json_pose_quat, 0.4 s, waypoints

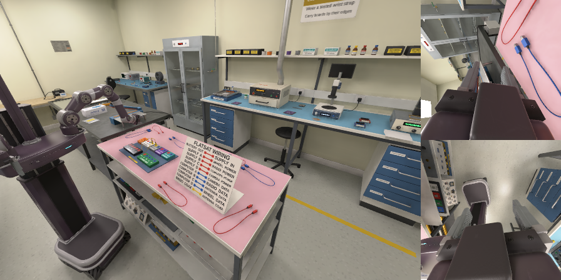R 309 -273 298, 0 0 -100, 0 -100 0, 94. L 113 762 157, -15 90 -41, -18 -44 -88, 51. Base. Camera 1346 -494 773, -33 82 -47, 93 36 -3
{"right": {"position": [0.309, -0.273, 0.298], "rotation": [0.000, 1.000, 0.000, -0.001], "gripper": 0.094}, "left": {"position": [0.113, 0.762, 0.157], "rotation": [0.530, -0.840, 0.038, 0.110], "gripper": 0.051}, "base": [0.000, 0.000, 0.000]}

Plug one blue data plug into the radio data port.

{"left": {"position": [0.112, 0.772, 0.135], "rotation": [0.496, -0.799, 0.314, 0.131]}}
